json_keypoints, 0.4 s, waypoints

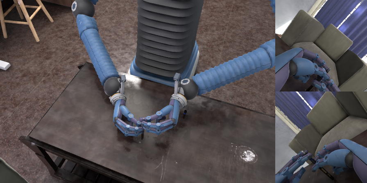R 791 119 78, 22 97 -3, 98 -22 0, 7, tips 15 31 144, 24 53 143, 6 53 142, -9 35 58. L 791 127 119, 62 -78 -5, -79 -62 -1, 6, tips 14 -30 144, 23 -52 142, 6 -52 142, -9 -35 58. Camera 1203 262 807, -59 -23 -77, -37 93 0
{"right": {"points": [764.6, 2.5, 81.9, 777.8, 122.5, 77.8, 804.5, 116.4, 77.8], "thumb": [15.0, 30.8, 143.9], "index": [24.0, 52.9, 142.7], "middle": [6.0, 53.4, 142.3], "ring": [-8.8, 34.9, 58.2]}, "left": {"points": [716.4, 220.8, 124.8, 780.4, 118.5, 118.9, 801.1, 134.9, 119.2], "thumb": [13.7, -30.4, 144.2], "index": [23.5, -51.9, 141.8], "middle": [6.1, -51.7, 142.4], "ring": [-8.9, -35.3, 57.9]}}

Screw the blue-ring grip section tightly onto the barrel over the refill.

{"right": {"points": [771.3, 0.7, 82.1, 781.8, 120.5, 77.5, 801.5, 117.1, 77.4], "thumb": [15.8, 41.9, 143.3], "index": [22.8, 46.0, 140.2], "middle": [6.3, 48.2, 138.9], "ring": [-8.8, 34.6, 58.4]}, "left": {"points": [755.8, 241.9, 123.2, 782.9, 124.7, 118.0, 802.0, 130.8, 118.5], "thumb": [14.0, -38.4, 144.0], "index": [22.6, -47.7, 140.1], "middle": [6.4, -46.8, 139.4], "ring": [-8.9, -35.4, 57.9]}}
